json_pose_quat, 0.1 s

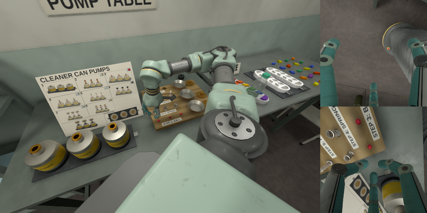R 341 -333 92, 0 0 -100, -14 99 0, 24, tips 0 -21 146, 17 10 146, -17 10 145. L 301 383 188, 0 0 -100, 33 -95 0, 142, tips 0 82 147, 71 -41 147, -71 -41 147. Base. Head -50 48. Camera 74 -61 566, 43 -52 -74, -77 -64 0
{"right": {"position": [0.341, -0.333, 0.092], "rotation": [0.002, -0.068, 0.998, 0.000], "gripper": 0.024, "thumb": [0.000, -0.021, 0.146], "index": [0.017, 0.010, 0.146], "middle": [-0.017, 0.010, 0.145]}, "left": {"position": [0.301, 0.383, 0.188], "rotation": [0.001, 0.986, 0.165, -0.002], "gripper": 0.142, "thumb": [0.000, 0.082, 0.147], "index": [0.071, -0.041, 0.147], "middle": [-0.071, -0.041, 0.147]}, "base": [0.000, 0.000, 0.000], "head": [-0.877, 0.836]}

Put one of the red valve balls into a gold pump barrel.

{"right": {"position": [0.330, -0.358, 0.052], "rotation": [0.003, -0.068, 0.998, -0.001], "gripper": 0.030, "thumb": [0.000, -0.023, 0.146], "index": [0.020, 0.012, 0.147], "middle": [-0.020, 0.012, 0.147]}}
